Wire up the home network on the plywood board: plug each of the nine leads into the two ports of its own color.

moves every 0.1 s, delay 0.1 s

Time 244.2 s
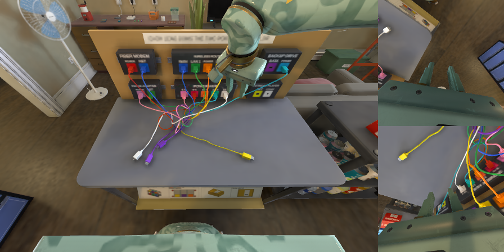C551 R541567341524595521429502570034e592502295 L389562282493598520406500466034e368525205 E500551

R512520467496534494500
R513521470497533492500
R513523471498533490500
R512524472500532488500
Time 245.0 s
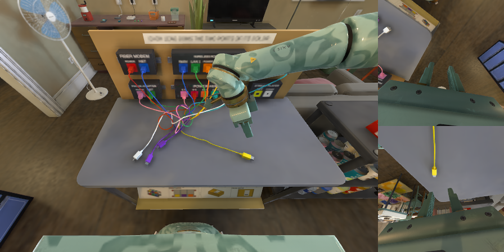C551 R552588316551583480522510597034e586513302 L389562282493598520406500466034e368525205 E500551

R510532482503520487500
R509531486502512492500
R506525491501506496500
R503517496
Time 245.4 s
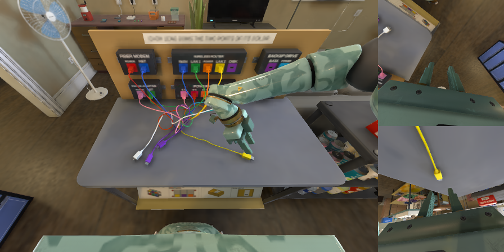C551 R556602309558575468548500588034e584524305 L389562282493598520406500466034e368525205 E500551

R500509499
R500504499
hold
hold
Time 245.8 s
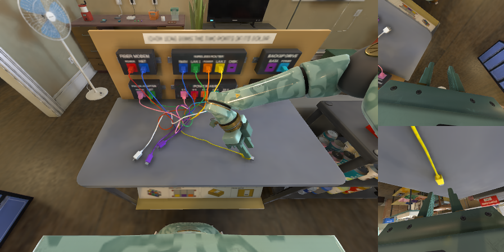C551 R557606309559574468548500588034e584528306 L389562282493598520406500466034e368525205 E500551

hold
R501509500501496500500e499508501
R503518500501493500500e500513501
R503521500500495500500
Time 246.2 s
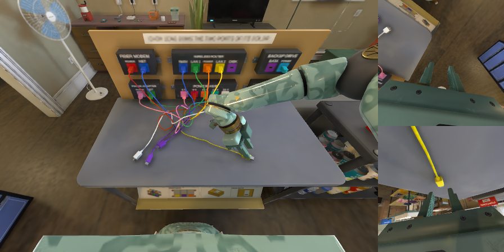C551 R557609309560575471545499589034e584529306 L389562282493598520406500466034e368525205 E500551

R501517500
R500511500
R500505500
hold
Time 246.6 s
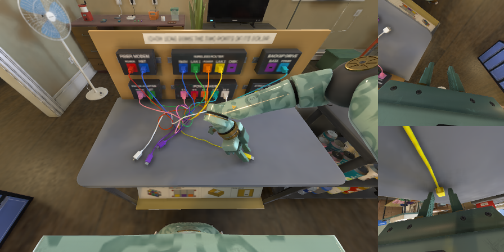C551 R557615309561574472542500591034e583535307 L389563282493598520406500466034e368525205 E500551

hold
R500499499500500500466
hold
hold
hold
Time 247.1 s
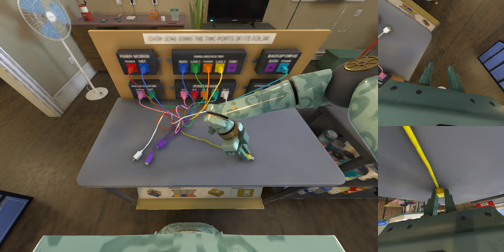C551 R557615309561574472542500591016e583535307 L389563282493598520406500466034e368525205 E500551

hold
hold
R501489501
R503477504500499501500
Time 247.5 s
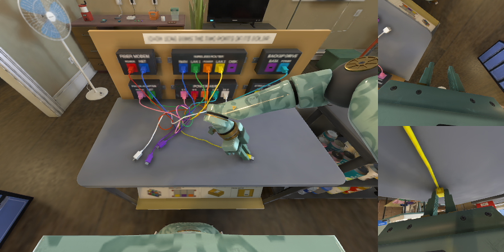C551 R557615309561575472542500591016e583535307 L389563282493598520406500466034e368525205 E500551

R507470511499494505500
R511468517498487509500
R513472521499479512500
R514478522499474513500
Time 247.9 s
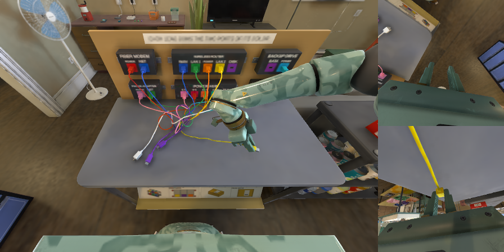C551 R560603313557579477533504594016e588524304 L389563282493598520406500466034e368525205 E500551

R514483523499471513500
R514486524500470512500
R515488526502469510500
R515490526503469508500
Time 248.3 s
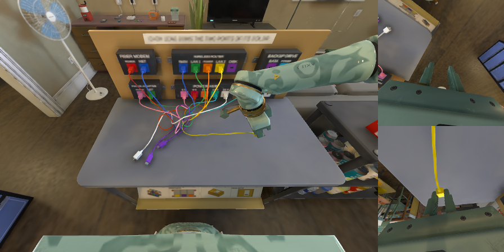C551 R566595324546589499489507599016e600515296 L389563282493598520406500466034e368525205 E500551

R514492526504469506500
R514493527505468505500
R515495527506468503500
R515496528507468501500
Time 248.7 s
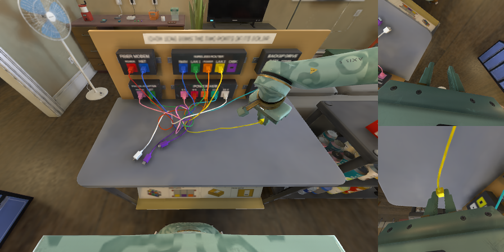C551 R573591335532592523445498583016e612513287 L389563282493598520406500466034e368525205 E500551

R514497528509469499500
R514499528510469497500
R513501528511470495500
R512503529512471494500e518523485
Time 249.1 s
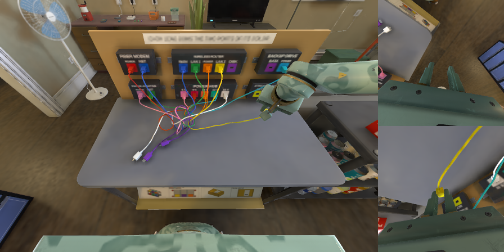C551 R580590349515586548410492543016e623518276 L389562282493598520406500466034e368525205 E500551

R513506532513473493500
R514509534514475492500
R511511533510484494500
R508514530505493497500
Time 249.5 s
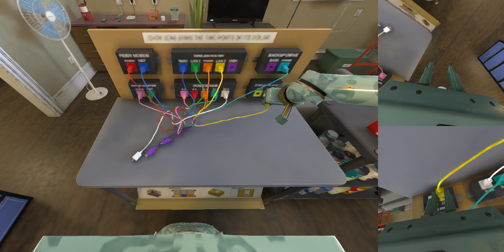C551 R585592361502576565400497507016e627524273 L389562282493598520406500466034e368525205 E500551

R505513524
R502510515
R501506508
R501503503
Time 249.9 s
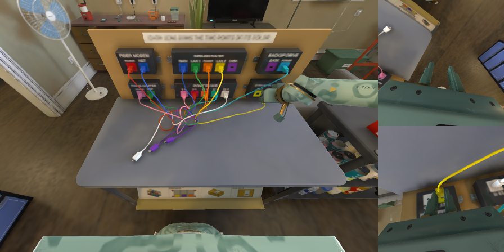C551 R587597372500573569400500500016e624528278 L389562282493598520406500466034e368525205 E500551

R500501501
hold
hold
hold
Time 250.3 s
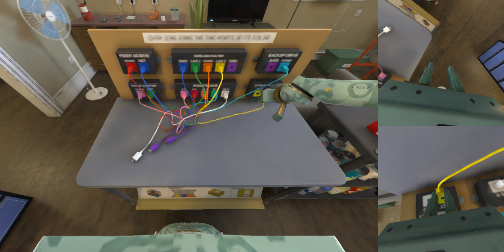C551 R587598373500573569400500501016e623528279 L389562282493598520406500466034e368525205 E500551

hold
R501501508498499499500
R502502516
R501502518498500499500
R501501515499500499500
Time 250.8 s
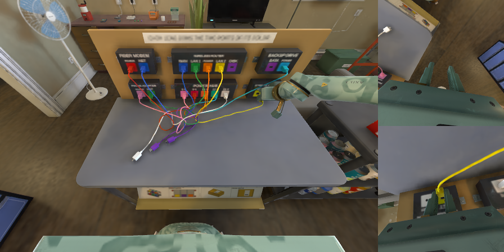C551 R588599377500574567400501500016e621528282 L389562282493598520406500466034e368525205 E500551

R501499514
R500499515501500500500
R501500521503500500500
R501500521505500500500
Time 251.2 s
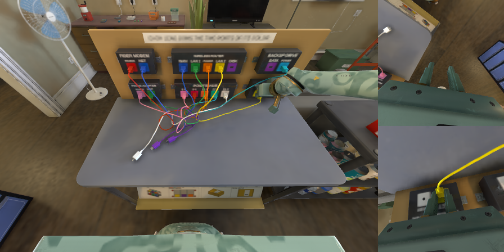C551 R588599383501575566400501500017e617528287 L389562282493598520406500466034e368525205 E500551

R501500517
hold
hold
R502500505500500499500
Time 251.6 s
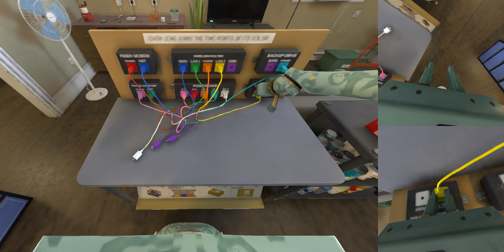C551 R588599385501573568400501500017e615530289 L389562282493598520406500466034e368525206 E500551

R502500499499500499500
R501500498499500500500
hold
hold
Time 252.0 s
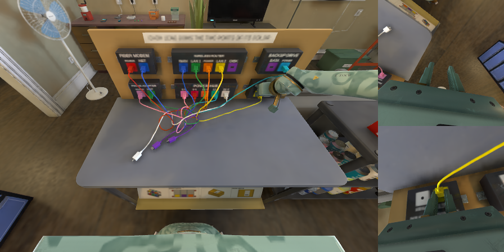C551 R588599384501574567400501500016e616529287 L389562282493598520406500466034e368525205 E500551

hold
hold
hold
R500500499500500500518
hold
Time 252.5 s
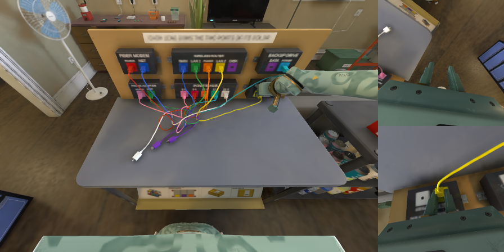C551 R588599384501574567400501500016e616529287 L389562282493598520406500466034e368525205 E500551

hold
hold
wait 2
R501491491
R502484479
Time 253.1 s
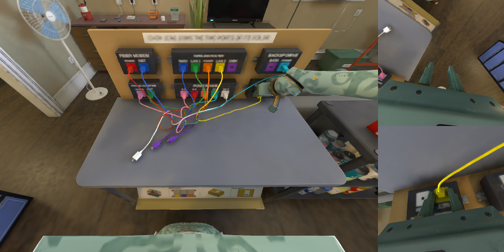C551 R588598382501574567400501500034e617528286 L389562282493598519406500466034e368525205 E500551

R503481465e523494473
R503482454e528497464
R498484446498504504500
R490486444495510510500
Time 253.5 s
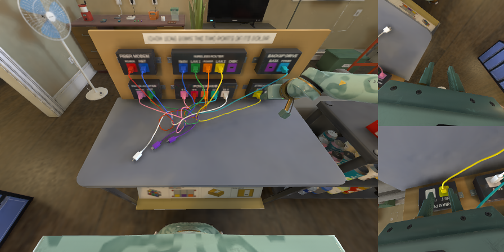C551 R589592367501574567400500501034e625527276 L389562282493598520406500466034e368525205 E500551

R481487450493517516500
R475488459491523521500
R471488468489527523500
R469488474488529523500
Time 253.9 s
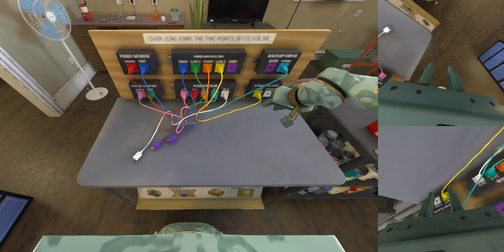C551 R580586347498581559407476529034e632526265 L389562282493598520406500466034e368525205 E500551

R467489478487529522500
R466490481487530521500
R464491483487531520500e486491521
R463491485487531519500e484491522
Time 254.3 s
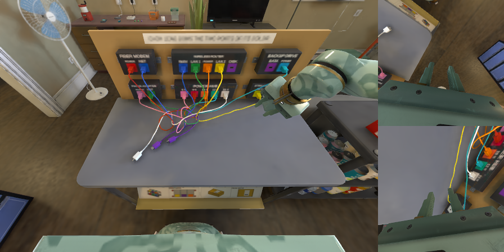C551 R566582338493589545441460570034e629524270 L389562282493598520406500466034e368525205 E500551

R462492487486532517500
R462494488485532516500
R462494490486532515500
R461495490485533513500
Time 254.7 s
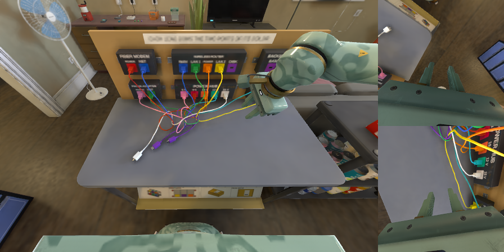C551 R549579333488595530492469595034e621521281 L389563282493598520406500466034e368525205 E500551

R461496490485533512500
R461498491485533511500
R461499492484534509500
R461500493483534508500
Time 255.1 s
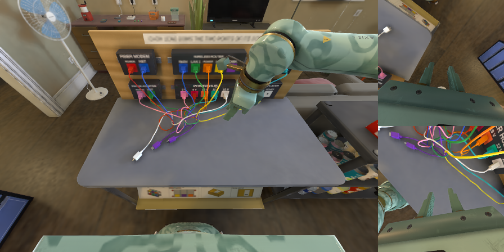C551 R532577329483597515543493590034e610523291 L389563282493598520406500466034e368525205 E500551

R460501493483534507500
R460502493483534505500e470507518
R460503493483534503500
R461504494482533502500
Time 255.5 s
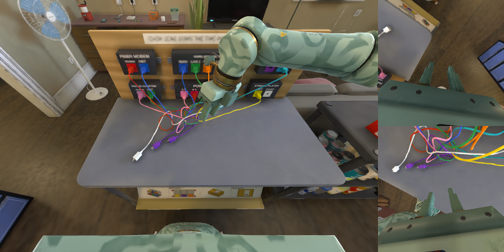C551 R514578326478597500581519556034e597526301 L389562282493598520406500466034e368525205 E500551

R461506495482533501500
R461508495482533500500
R461509494481534499500
R462511495481533497500
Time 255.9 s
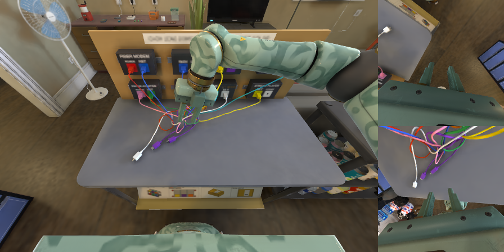C551 R497581324473595485596528503034e582532307 L389562282493598520406500466034e368525205 E500551

R463513496480532496500
R463516496480531495500
R462524496481529494500
R462531497483526494500
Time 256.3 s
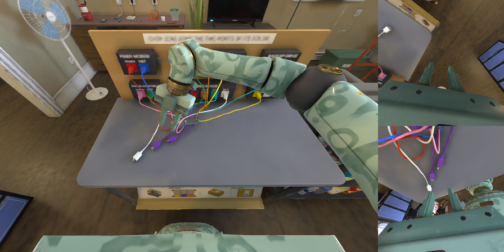C551 R480588322468590470586514451034e566540309 L389562282493598520406500466034e368525205 E500551

R471534498488518495500
R481534499494510497500
R491527501
R497518501500501500500
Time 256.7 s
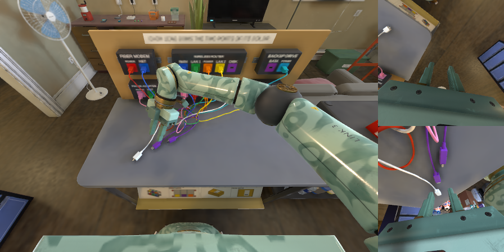C551 R469603322466587463573499432034e551551307 L389563282493598520406500466034e368525205 E500551

R500509500
R500504500
hold
hold
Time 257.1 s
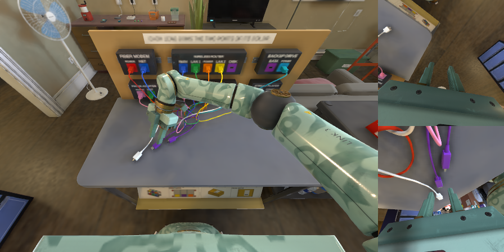C551 R469606322466587463573499432034e550552307 L389563282493598520406500466034e368525205 E500551

hold
R499509499
R497519498501501501500
R497521498
R499518499
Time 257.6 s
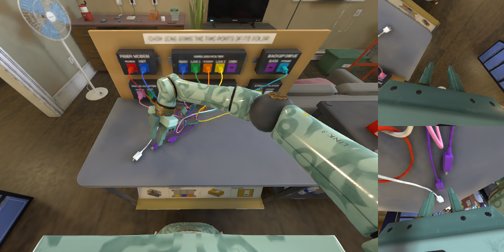C551 R468610322465587464573500431034e550555306 L389563282493598520406500466034e368525205 E500551

R500511500
R500505500
hold
hold
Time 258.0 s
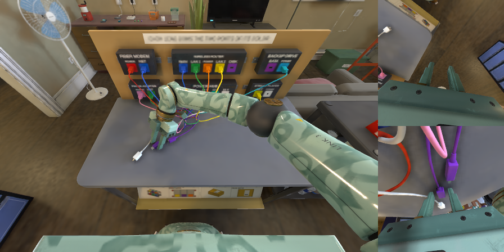C551 R468615322465587464572501431034e549558305 L389562282493598520406500466034e368525205 E500551

hold
R501499500500500500466
hold
hold
hold
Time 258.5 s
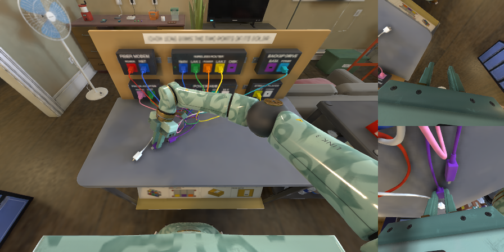C551 R468615322465587464572501431016e549558305 L389563282493598520406500466034e368525205 E500551

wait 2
R498490492
R497479484
R503468479
R512461478500498500500
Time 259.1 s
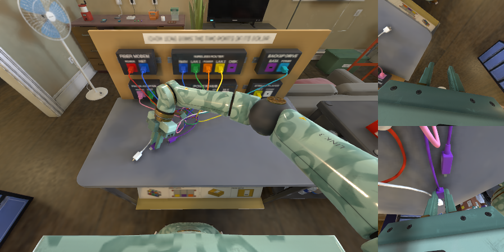C551 R467609317465587465572501431016e553555307 L389563282493598520406500466034e368525205 E500551

R526459484505491502500
R536463493511482505500
R537470499516473507500
R532478502518468507500
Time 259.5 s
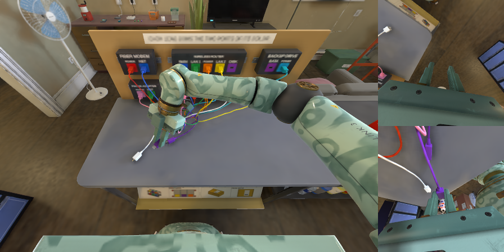C551 R477595312466589468580510441016e565547309 L389563282493598520406500466034e368525205 E500551

R528483504519467506500
R527484506519466505500
R528484507519465504500
R528485507519465503500
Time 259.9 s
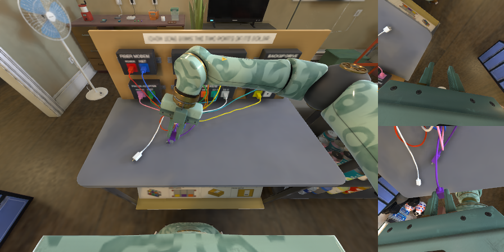C551 R491585314471594481596529499016e579535308 L389563282493598520406500466034e368525205 E500551

R527485508519465501500
R527485509518465500500
R527486509517465499500
R527487510517464498500
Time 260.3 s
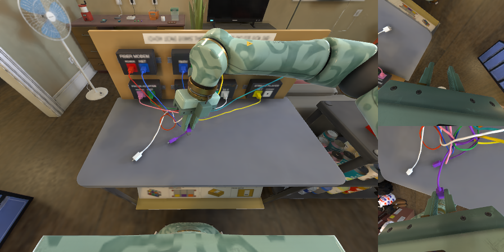C551 R501580317476597493584524549016e586527305 L389563282493598520406500466034e368525205 E500551

R527487512516464497500
R526487513516464496500
R526488513516464494500
R525488514515464493500
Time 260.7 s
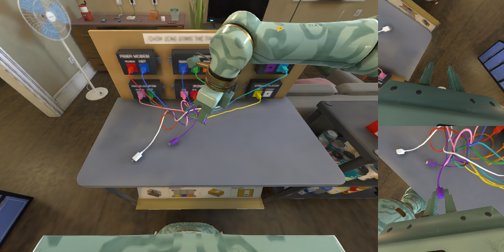C551 R513574322481598506546503589016e594519301 L389563282493598520406500466034e368525205 E500551

R525488515514464492500
R525489516514464491500
R524490517514464489500
R523491519514464488500
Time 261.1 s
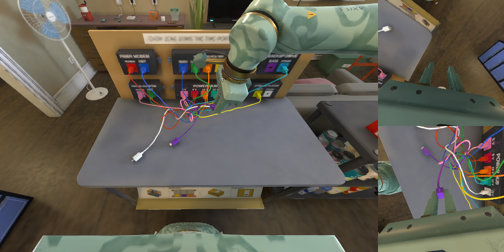C551 R526569330487597521485477596016e602512294 L389563282493598520406500466034e368525205 E500551

R522491521513465487500
R522492522512465485500
R520493523512466484500
R518494524512466484500
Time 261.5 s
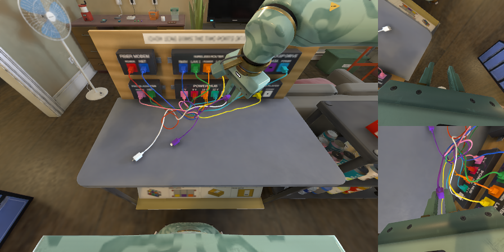C551 R534566338492594532440470574016e605508291 L389562282493598520406500466034e368525205 E500551

R517495526511466482500
R516496528510466481500
R515498535509468480500
R515500541508472482500
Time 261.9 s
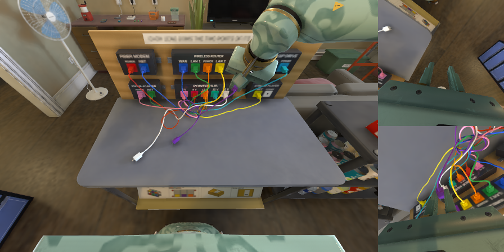C551 R542564350497589545406482529016e606506289 L389562282493598520406500466034e368525205 E500551

R511501542506482488500
R507502538503492495500
R504503528501498498500
R501502519
